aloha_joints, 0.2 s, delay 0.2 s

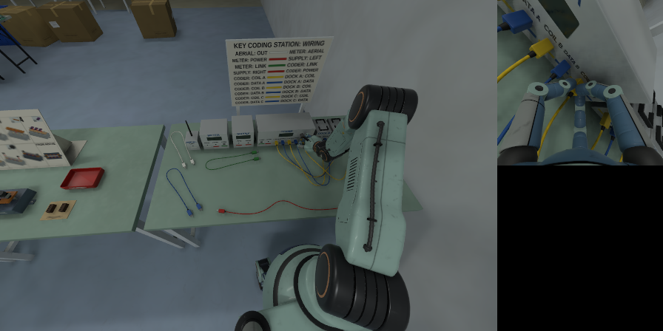R joints 29 57 101 140 41 -91, 613 -240 52, 81 1 -59, 19 -95 24, 4, tips 0 -15 145, 1 0 139, -13 7 145. Torso joints 307. Base. Head -11 56. Camera 39 196 767, 54 -11 -83, -19 -98 0
[0.505, 0.998, 1.757, 2.436, 0.717, -1.586, 0.03, 0.000, -0.015, 0.145, 0.001, 0.000, 0.139, -0.013, 0.007, 0.145, 0.307, 0.000, 0.000, 0.000, -0.196, 0.983]

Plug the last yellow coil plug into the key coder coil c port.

[0.506, 0.997, 1.762, 2.435, 0.718, -1.588, 0.09, 0.000, -0.020, 0.145, 0.005, 0.003, 0.139, -0.017, 0.009, 0.145, 0.307, 0.000, 0.000, 0.000, -0.196, 0.983]
